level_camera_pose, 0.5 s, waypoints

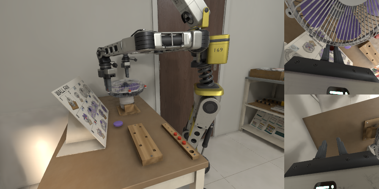R -140 174 1211, 1 100 0, 29 0 -96, 32. L -215 188 815, 0 100 0, 73 0 -68, 14. Base. Camera 371, -2 28 96, 100 6 0
R465544553501600500529500404032 L446547454500600500573500432014 B500500500

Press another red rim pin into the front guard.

L446544453501600500573500432000
